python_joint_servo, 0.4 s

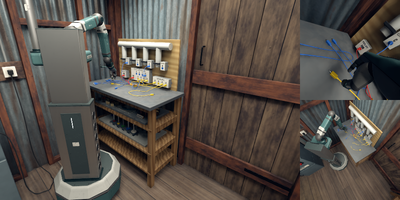R joints 23 62 107 -26 -4, 556 -196 918, -2 -4 -100, 94 -33 0, 16, tips 15 25 124, 15 69 125, 6 43 74. Torso joints 859. Base. Camera -1179 -460 1325, 93 -7 -35, -7 -100 1
arm.servo_j([0.401, 1.082, 1.871, -0.455, -0.076])
arm.gripper.move(0.016)
arm.move_thumb(0.015, 0.025, 0.124)
arm.move_index(0.015, 0.069, 0.125)
arm.move_middle(0.006, 0.043, 0.074)
torso.move(0.859)
base.move(0.000, 0.000, 0.000)

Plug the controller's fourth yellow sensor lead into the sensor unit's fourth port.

arm.servo_j([0.384, 1.114, 1.850, -0.472, -0.034])
arm.move_middle(0.006, 0.044, 0.074)
